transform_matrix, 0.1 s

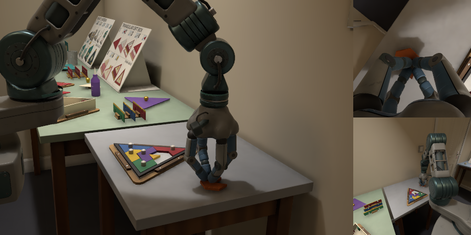R 541 -158 27, 0 0 -100, 16 99 0, 8, tips 0 -13 157, 13 0 157, 0 13 157, -13 0 157. Base. Camera 85 -791 402, 48 82 -30, 87 -49 3
matrix: -0.986 0.165 -0.001 0.541 0.165 0.986 -0.001 -0.158 0.001 -0.001 -1.000 0.027; gripper: 0.008; thumb: 0.000 -0.013 0.157; index: 0.013 0.000 0.157; middle: 0.000 0.013 0.157; ring: -0.013 0.000 0.157
base: 0.000 0.000 0.000

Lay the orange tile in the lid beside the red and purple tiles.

matrix: -0.972 0.235 -0.001 0.540 0.235 0.972 -0.001 -0.155 0.000 -0.001 -1.000 0.045; gripper: 0.000; thumb: 0.000 -0.010 0.155; index: 0.008 0.000 0.155; middle: 0.000 0.009 0.155; ring: -0.008 0.000 0.155
